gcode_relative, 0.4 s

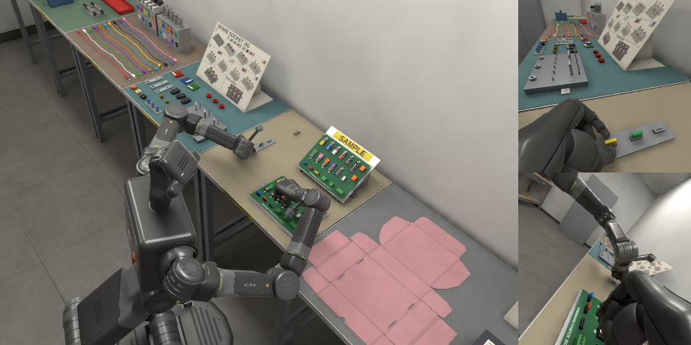R 475 93 86, -13 40 -91, -30 86 42, 0, tips 21 44 80, 18 47 124, 6 44 74, -10 40 66, -22 38 60. L 511 459 22, 58 20 -79, 32 -95 0, 6, tips 15 -32 124, 16 -62 125, 6 -43 74, -10 -40 66, -22 -39 59. Base. Camera -55 -916 1346, 29 65 -70, 93 -36 5

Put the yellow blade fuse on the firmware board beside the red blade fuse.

T2 G91 G1 X0.0 Y0.0 Z0.0 A0.0 B0.0 C0.0 S0.0
T2 M100 (thumb) 0.0 -7.5 -0.2
T2 M100 (index) 1.7 7.8 -0.2
